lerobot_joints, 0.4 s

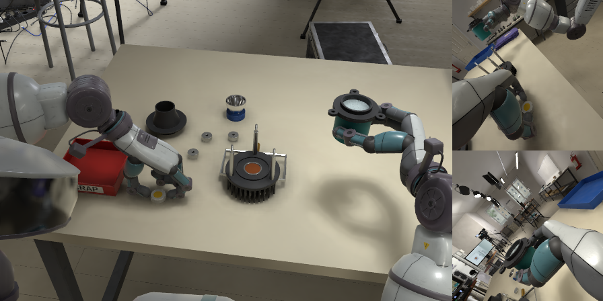R joints 42 28 33 124 -116 65 -118, 684 -424 185, 56 80 -21, 82 -58 0, 58, tips 25 18 153, 30 96 154, 6 96 154. L joints 116 38 -87 109 96 -55 -24, 643 -45 4, -1 0 -100, 1 100 0, 19, tips 24 -30 133, 25 -86 136, 8 -54 93. Torso joints 292. Base. Camera -39 -234 746, 75 5 -66, 7 -100 0
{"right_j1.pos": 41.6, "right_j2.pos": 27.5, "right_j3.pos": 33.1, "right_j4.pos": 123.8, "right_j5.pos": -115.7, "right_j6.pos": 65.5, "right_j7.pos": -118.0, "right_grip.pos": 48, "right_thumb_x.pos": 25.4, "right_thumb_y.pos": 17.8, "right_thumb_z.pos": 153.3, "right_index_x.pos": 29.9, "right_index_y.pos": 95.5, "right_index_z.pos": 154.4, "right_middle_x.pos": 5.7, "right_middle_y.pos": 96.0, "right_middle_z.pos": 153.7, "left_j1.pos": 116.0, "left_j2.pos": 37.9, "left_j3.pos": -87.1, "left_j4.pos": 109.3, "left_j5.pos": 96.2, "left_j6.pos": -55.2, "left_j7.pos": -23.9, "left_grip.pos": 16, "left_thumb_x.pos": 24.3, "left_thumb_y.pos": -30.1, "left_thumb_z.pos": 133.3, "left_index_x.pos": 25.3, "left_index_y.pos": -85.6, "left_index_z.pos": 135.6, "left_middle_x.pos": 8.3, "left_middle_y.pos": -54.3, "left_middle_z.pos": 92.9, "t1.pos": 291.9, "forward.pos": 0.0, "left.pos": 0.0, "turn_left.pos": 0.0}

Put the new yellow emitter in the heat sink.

{"right_j1.pos": 41.6, "right_j2.pos": 27.5, "right_j3.pos": 33.1, "right_j4.pos": 123.8, "right_j5.pos": -115.7, "right_j6.pos": 65.4, "right_j7.pos": -118.0, "right_grip.pos": 36, "right_thumb_x.pos": 28.1, "right_thumb_y.pos": 60.7, "right_thumb_z.pos": 142.2, "right_index_x.pos": 29.3, "right_index_y.pos": 70.3, "right_index_z.pos": 149.3, "right_middle_x.pos": 6.9, "right_middle_y.pos": 81.0, "right_middle_z.pos": 149.0, "left_j1.pos": 115.7, "left_j2.pos": 37.9, "left_j3.pos": -87.7, "left_j4.pos": 109.1, "left_j5.pos": 96.0, "left_j6.pos": -54.5, "left_j7.pos": -24.2, "left_grip.pos": 12, "left_thumb_x.pos": 24.0, "left_thumb_y.pos": -31.8, "left_thumb_z.pos": 132.8, "left_index_x.pos": 25.7, "left_index_y.pos": -79.4, "left_index_z.pos": 134.7, "left_middle_x.pos": 8.3, "left_middle_y.pos": -54.3, "left_middle_z.pos": 91.9, "t1.pos": 292.2, "forward.pos": 0.0, "left.pos": 0.2, "turn_left.pos": 0.0}
